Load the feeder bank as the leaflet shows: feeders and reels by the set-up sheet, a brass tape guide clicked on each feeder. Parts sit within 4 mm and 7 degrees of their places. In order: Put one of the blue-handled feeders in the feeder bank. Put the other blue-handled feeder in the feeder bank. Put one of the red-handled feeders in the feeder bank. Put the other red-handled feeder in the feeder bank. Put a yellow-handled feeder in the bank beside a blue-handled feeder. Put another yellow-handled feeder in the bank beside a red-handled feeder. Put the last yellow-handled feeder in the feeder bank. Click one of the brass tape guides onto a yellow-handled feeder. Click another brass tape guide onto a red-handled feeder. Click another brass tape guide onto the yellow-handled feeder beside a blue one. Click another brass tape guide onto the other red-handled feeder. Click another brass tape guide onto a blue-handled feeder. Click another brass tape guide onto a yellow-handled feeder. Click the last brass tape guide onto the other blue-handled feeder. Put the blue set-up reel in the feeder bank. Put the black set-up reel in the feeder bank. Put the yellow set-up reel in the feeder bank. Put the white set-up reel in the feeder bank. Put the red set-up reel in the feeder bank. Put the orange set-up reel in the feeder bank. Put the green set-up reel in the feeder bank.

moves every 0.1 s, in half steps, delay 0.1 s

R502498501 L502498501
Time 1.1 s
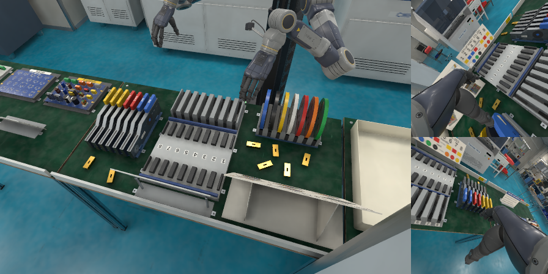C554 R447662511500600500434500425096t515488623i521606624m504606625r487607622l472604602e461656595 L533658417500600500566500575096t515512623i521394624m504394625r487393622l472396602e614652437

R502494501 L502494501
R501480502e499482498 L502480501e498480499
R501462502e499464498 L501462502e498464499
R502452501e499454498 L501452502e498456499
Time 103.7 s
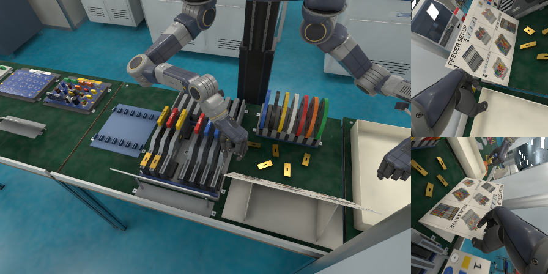C554 R510672353485588455594500467015t515526624i515568625m507543574r490540566l478539560e434642430 L629680337508599485589500546017t515476624i515431625m506457574r490460566l478461560e643661422

hold
hold
R512508511504498499500t500498500i500502500
R525518520510498497500
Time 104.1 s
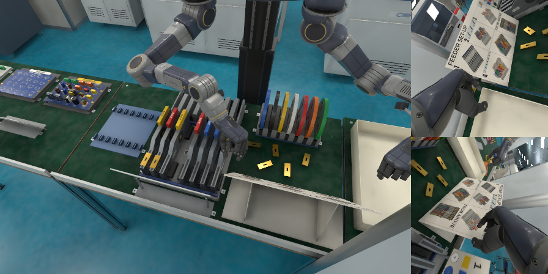C554 R510672353485588455594500467015t515526624i515568625m507543574r490540566l478539560e434642430 L629680337508599485589500546017t515476624i515431625m506457574r490460566l478461560e643661422

R539528530518496497500
R548536540522494495500
R556544546524492495500
R563550550527492494500
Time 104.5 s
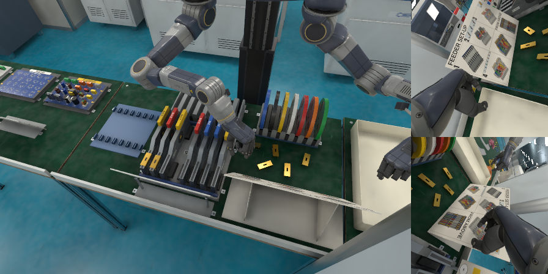C554 R518678359488593465595501470018t515524624i515570625m507543574r490540566l478539560e438644428 L629680337508599485589500546017t515476624i515431625m506457574r490460566l478461560e643661422

R564552551529492493500e535518479
R564550551527492494500e536518481
R565548549527492494500e541522483
R566550551527492494500e545526484
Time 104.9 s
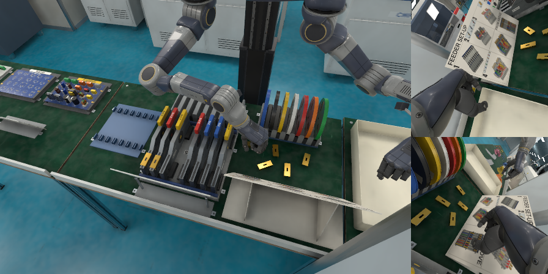C554 R533689370494599485597502476018t515524624i515570625m507543574r490540566l478539560e446648423 L629680337508599485589500546017t515476624i515431625m506457574r490460566l478461560e643661422

R563552550527492492500e546528488
R563552550527492492500e549528489
R563550550527492494500
R563552550527492494500
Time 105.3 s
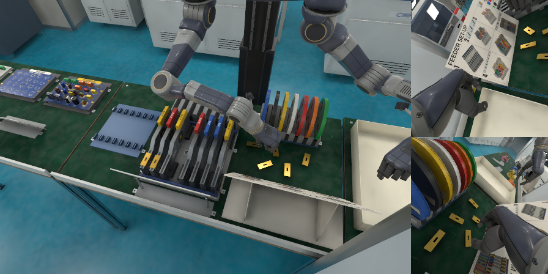C554 R547701381499600506598502483018t515524624i515570625m507543574r490540566l478539560e456654421 L629680337508599485589500546017t515476624i515431625m506457574r490460566l478461560e643661422

R555554542525494492500
R542558533519496494500
R523556520510498497500
R509546510
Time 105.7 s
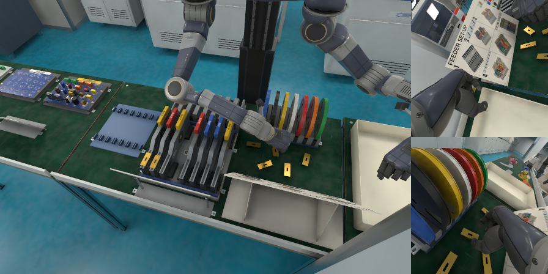C554 R560713391503597525599500488018t515524624i515570625m507543574r490540566l478539560e467661420 L629680337508599485589500546017t515476624i515431625m506457574r490460566l478461560e643661422

R501526504e507504502
hold
hold
hold
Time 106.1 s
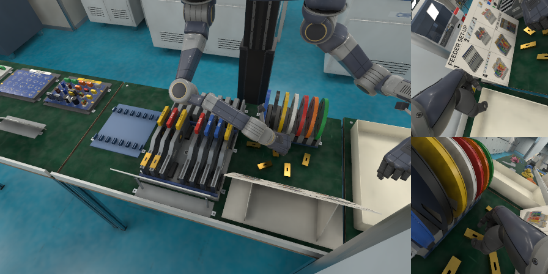C554 R561719392503597526599500488018t515524624i515570625m507543574r490540566l478539560e469662421 L629680337508599485589500546017t515476624i515431625m506457574r490460566l478461560e643661422

hold
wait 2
R499512502
R499526502502502499500
R501532502
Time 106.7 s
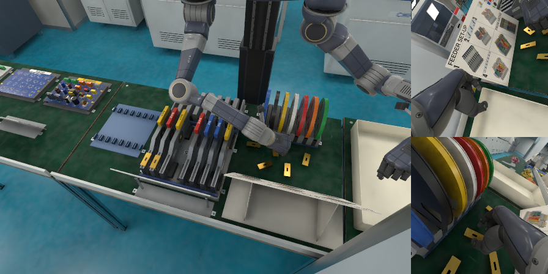C554 R561720392503597525599500488018t515524624i515570625m507543574r490540566l478539560e469663421 L629680337508599485589500546017t515476624i515431625m506457574r490460566l478461560e643661422

R501530502
R499520502
hold
hold
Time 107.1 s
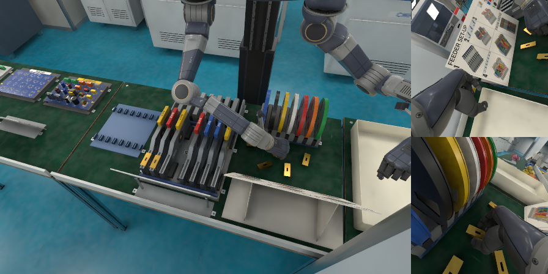C554 R561727392503596527599500487018t515524624i515570625m507543574r490540566l478539560e471665423 L629680337508599485589500546017t515476624i515431625m506457574r490460566l478461560e643661422

hold
hold
hold
R501496502
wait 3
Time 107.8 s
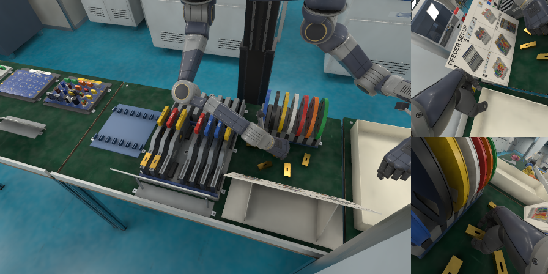C554 R561726392503596526599500487018t515524624i515570625m507543574r490540566l478539560e471665423 L629680337508599485589500546017t515476624i515431625m506457574r490460566l478461560e643661422

R499500502t500508500i500492500
R499502502t500502500i500498500
Rt501506499i501494499m500500499r500500498l500501499
Rt500504500i500495500m499500500r499500500l501500500
Rt500503500i500496500
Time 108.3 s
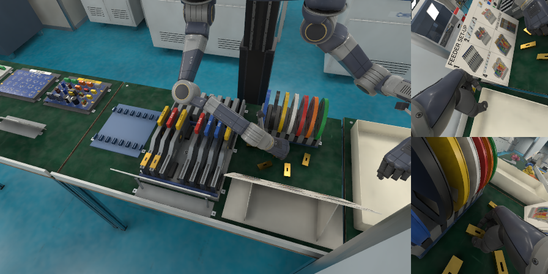C554 R561727392503596526599500487012t515528624i516566625m507543574r490540566l478539559e471665423 L629680337508599485589500546017t515476624i515431625m506457574r490460566l478461560e643661422

Rt500501500i500499500r500500501
Rt501505498i501496498m500500499r500501498l500500498
R499496502t501509497i501491497m501500497r500500497
R499482502t501509497r500500497l501500497
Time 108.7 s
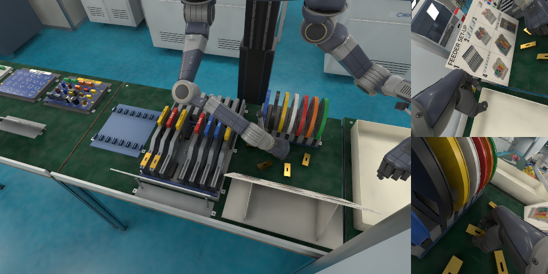C554 R561727392503596526599500487009t515529624i516564625m506543573r490540565l479539559e471665423 L629680337508599485589500546017t515476624i515431625m506457574r490460566l478461560e643661422

R496462501t501510497i501490497m500500497r500500497l501501497
R488444502t500510498m500500497r500500497e478480488
R477432501t500509498m500500497r500500497l500500498e468476491
R449438499500504500500m500500497r500500497l500500498e451482505
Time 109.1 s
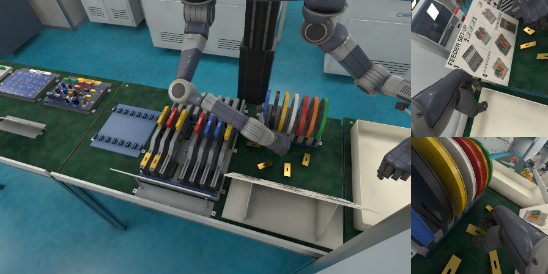C554 R560718392504597526599500487008t515530624i515563625m506544569r490540561l479540555e468663422 L629680337508599485589500546017t515476624i515431625m506457574r490460566l478461560e643661422

R424450496500508500500e438490521
R407460491500508500500m500500497r500501497l500501498e434494529
R405462485500508500500e440490529
R407466476500506500500m500500497l500501498e449486524
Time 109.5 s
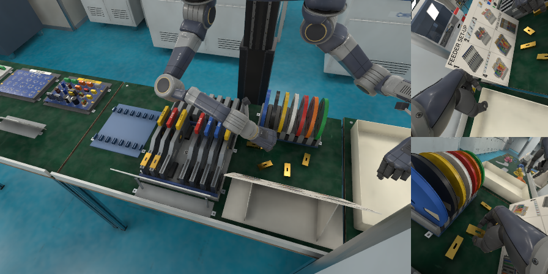C554 R543707390505597525598500481008t515530624i515563625m507544566r490540558l478540553e455660426 L629680337508599485589500546017t515476624i515431625m506457574r490460566l478461560e643661422

R409466469500506500500e457482517
R410468461502506501500m500501498r500501499l500501499
R413470454502506501500
R415472447500506500500
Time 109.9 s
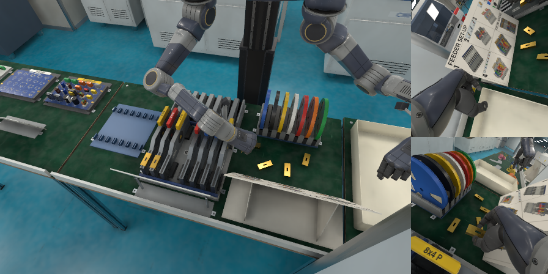C554 R524700382506596526597500477009t515530624i515563625m507544563r490541556l478541551e445657431 L629680337508599485589500546017t515476624i515431625m506457574r490460566l478461560e643661422

R418474444500504500500m500501500r499502499
R421474441500504500500e492466481
R425476439500506500500e497462476
R427482439501506502500e504466474
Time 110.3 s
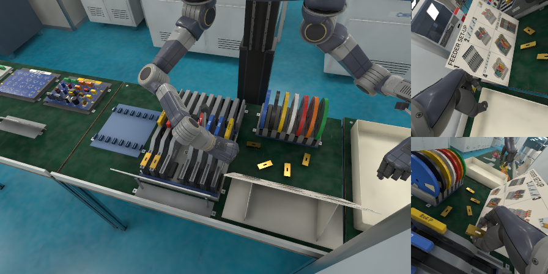C554 R506695369508596525596499473009t515530624i515563625m507545563r490543556l478542551e442652429 L629680337508599485589500546017t515476624i515431625m506457574r490460566l478461560e643661422

R436494440499506502500e513472469
R460520452
R483544464
R500552479500500500500
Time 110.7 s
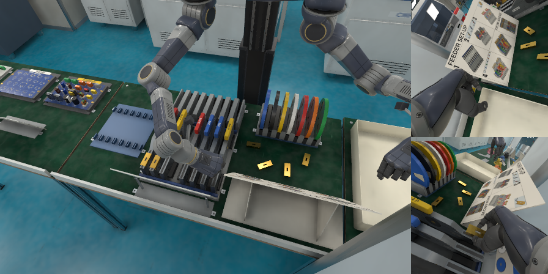C554 R495697357508596525595500469009t515530624i515563625m507545563r489543556l478542551e444646424 L629680337508599485589500546017t515476624i515431625m506457574r490460566l478461560e643661422

R506548494
R504530501
hold
hold
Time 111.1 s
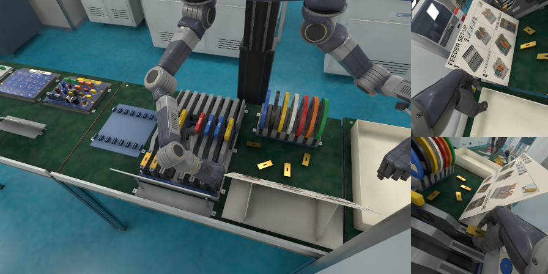C554 R496705354508596525595500469009t515530624i515563625m507545563r489543556l478542551e450649421 L629680337508599485589500546017t515476624i515431625m506457574r490460566l478461560e643661422

hold
hold
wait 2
R499500504500502500500
R499504504502502499500
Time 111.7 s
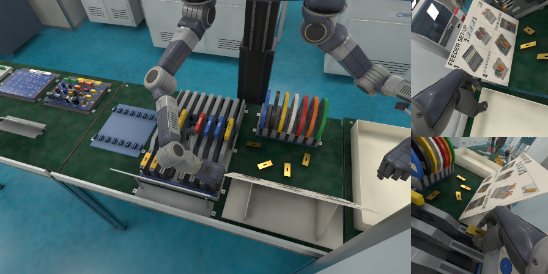C554 R496705354508596525595500469009t515530624i515563625m507545563r489543556l478542551e449649421 L629680337508599485589500546017t515476624i515431625m506457574r490460566l478461560e643661422

R497508505503502497500
R499512504
R499520504502502499500
R499522502
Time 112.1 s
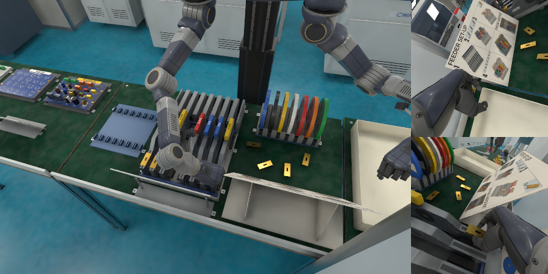C554 R496707355510596527595499468009t515530624i515563625m507545563r489543556l478542551e450650421 L629680337508599485589500546017t515476624i515431625m506457574r490460566l478461560e643661422

R499512502
hold
R499500504498500501500
hold
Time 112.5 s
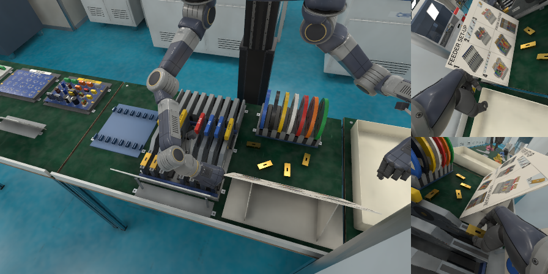C554 R496710355510596527595500467009t515530624i515563625m507545563r489543556l478542551e451651421 L629680337508599485589500546017t515476624i515431625m506457574r490460566l478461560e643661422

hold
R499502502t502513496i502487496r500500501
Rt503525491i504476490m500499502l501500501
R499502502t505535484i507466483m500499501
R499504502t505535484
R499508502i507466483m500501499l500500499
R499514502r500500499
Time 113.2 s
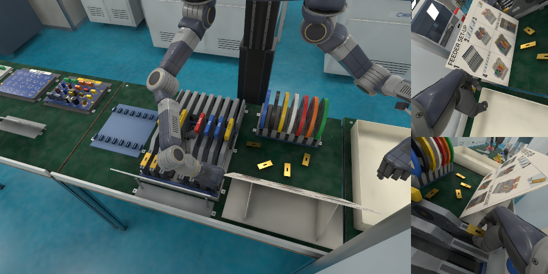C554 R496710355510596527595500467007t515531623i515563624m507544564r490543557l478542552e451651421 L629680337508599485589500546017t515476624i515431625m506457574r490460566l478461560e643661422

R499518502
R499520504
hold
R499516504
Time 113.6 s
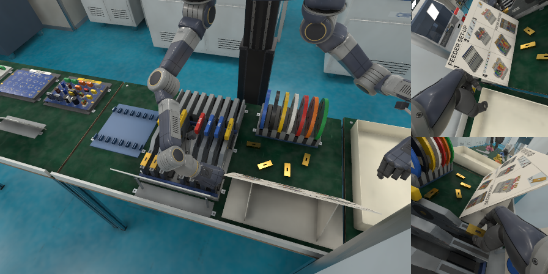C554 R496710355510596526595499467007t516531623i515562624m507545563r490543556l478542551e452651421 L629680337508599485589500546017t515476624i515431625m506457574r490460566l478461560e643661422

R499510504
R499502504
R499494504e494494500
R499488504e492490500
